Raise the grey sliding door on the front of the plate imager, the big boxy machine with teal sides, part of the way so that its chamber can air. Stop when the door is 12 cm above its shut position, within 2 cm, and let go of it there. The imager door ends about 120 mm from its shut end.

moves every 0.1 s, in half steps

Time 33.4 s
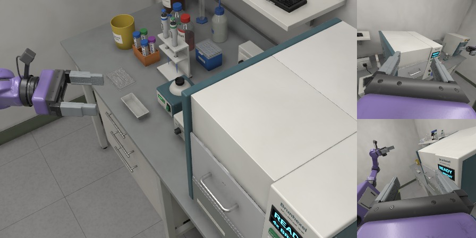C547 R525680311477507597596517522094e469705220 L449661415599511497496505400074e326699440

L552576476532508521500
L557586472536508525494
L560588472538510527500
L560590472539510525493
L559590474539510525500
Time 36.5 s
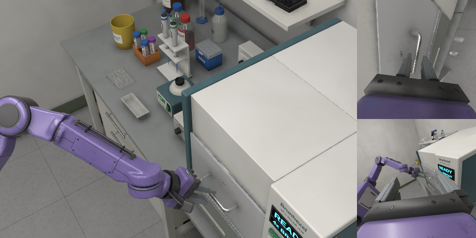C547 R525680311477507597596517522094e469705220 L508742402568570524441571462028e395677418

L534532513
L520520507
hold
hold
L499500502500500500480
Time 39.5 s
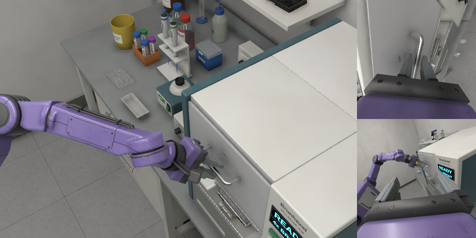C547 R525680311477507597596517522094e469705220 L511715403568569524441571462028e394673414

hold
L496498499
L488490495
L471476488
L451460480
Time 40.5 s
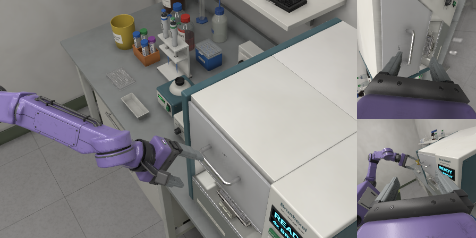C547 R525680311476507597596517522094e469705220 L494705395568569524441571463072e380664416

L447494466
L467498480
L484500491
hold
hold
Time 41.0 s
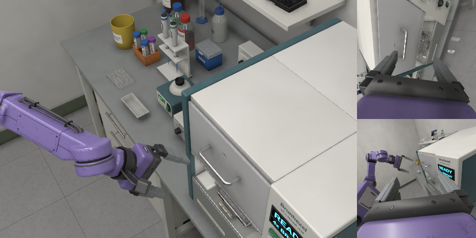C547 R525680311477507597596517522094e469705220 L486704391568569524441571463094e375662416

hold
hold
hold
hold
hold
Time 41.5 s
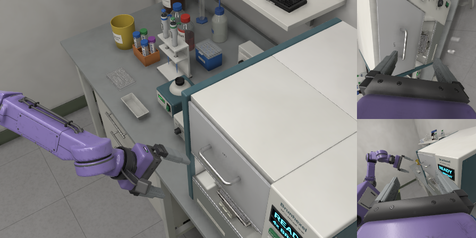C547 R525680311477507597596517522094e469705220 L487704391568569524441571463094e375662416

hold
hold
hold
hold
hold
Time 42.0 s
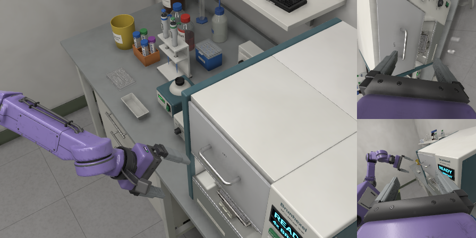C547 R525680311477507597596517522094e469705220 L487704391568569524441571463094e375662416

done
